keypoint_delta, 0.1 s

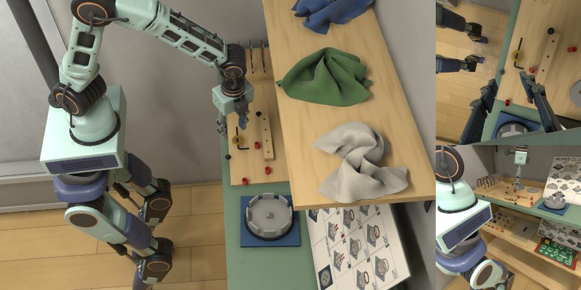R -59 1109 964, -7 99 11, 85 0 53, 52. Base. Camera 2109, -7 77 63, 100 9 0

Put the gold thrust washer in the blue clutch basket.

R509537538492499515503501493
